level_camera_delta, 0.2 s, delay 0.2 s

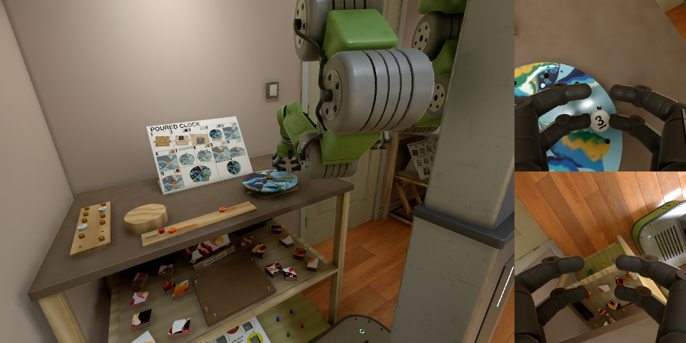R 508 286 1004, 0 100 0, 1 0 -100, 30, tips 18 -23 131, 18 23 131, -18 23 131, -18 -23 131. L 108 306 874, 3 85 52, 100 0 -5, 17, tips 18 17 130, 18 -17 131, -18 -17 130, -18 17 131. Base. Camera 1211, -2 34 94, 100 5 0

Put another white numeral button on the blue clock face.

R500500500500500500500t500500500i500500500m500500500r500500500 L499513512500499500501t501500499i500500500m500506498r500494498 B500500500
